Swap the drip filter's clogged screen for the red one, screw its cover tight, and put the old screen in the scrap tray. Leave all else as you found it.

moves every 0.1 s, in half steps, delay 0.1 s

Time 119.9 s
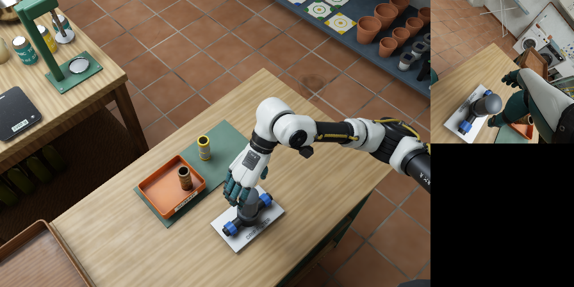C558 R512733360501600499441499419090t515494624i521599626m504599625r487600621l472599605e597713380

R523482490500460500500
R519486491500466498500
R511492494500482498500
hold
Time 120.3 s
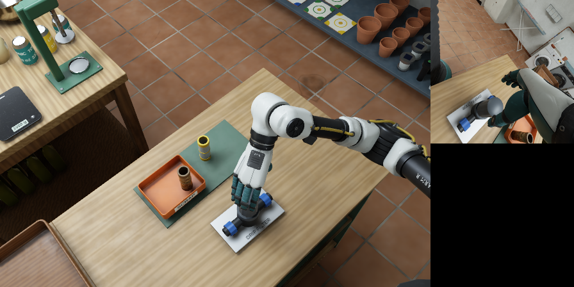C558 R515731359501600499463500407090t515494624i521599626m504599625r487600621l472599605e593714379

R502498498500500500500
hold
hold
hold
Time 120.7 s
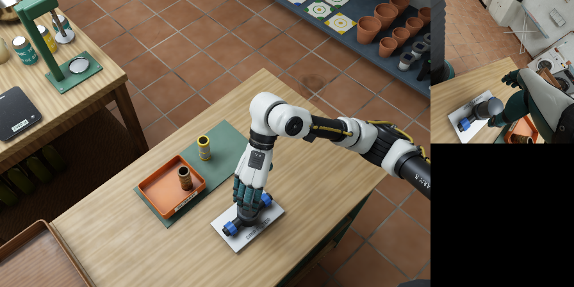C558 R515731358501600499464499407090t515494624i521599626m504599625r487600621l472599605e593714379

hold
hold
hold
hold
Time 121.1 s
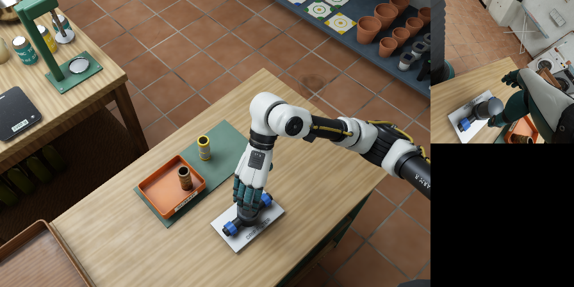C558 R515731358501600499464499407090t515494624i521599626m504599625r487600621l472599605e593714379

done
